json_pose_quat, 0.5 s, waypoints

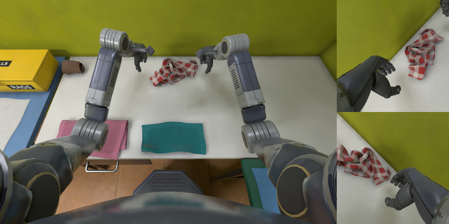R 629 -175 897, 2 1 -100, 98 20 2, 45, tips 15 17 124, 21 77 125, 4 77 125, -13 77 122, -28 79 109. L 621 122 918, 1 0 -100, -97 24 -1, 45, tips 15 -17 124, 21 -76 126, 4 -77 125, -13 -77 122, -27 -79 110. Base. Head 0 62. Camera 100 0 1439, 47 0 -88, 0 -100 0
{"right": {"position": [0.629, -0.175, 0.897], "rotation": [0.004, 0.632, 0.775, 0.008], "gripper": 0.045, "thumb": [0.015, 0.017, 0.124], "index": [0.021, 0.077, 0.125], "middle": [0.004, 0.077, 0.125], "ring": [-0.013, 0.077, 0.122], "little": [-0.028, 0.079, 0.109]}, "left": {"position": [0.621, 0.122, 0.918], "rotation": [0.005, -0.616, 0.788, -0.004], "gripper": 0.045, "thumb": [0.015, -0.017, 0.124], "index": [0.021, -0.076, 0.126], "middle": [0.004, -0.077, 0.125], "ring": [-0.013, -0.077, 0.122], "little": [-0.027, -0.079, 0.110]}, "base": [0.000, 0.000, 0.000], "head": [-0.001, 1.083]}

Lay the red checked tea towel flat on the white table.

{"right": {"position": [0.653, -0.179, 0.899], "rotation": [0.002, 0.629, 0.777, 0.000], "index": [0.021, 0.076, 0.125], "little": [-0.028, 0.080, 0.109]}, "left": {"position": [0.641, 0.126, 0.918], "rotation": [0.001, -0.611, 0.792, -0.001], "middle": [0.004, -0.076, 0.125], "ring": [-0.012, -0.077, 0.122]}, "base": [-0.001, 0.000, 0.000], "head": [-0.001, 1.081]}
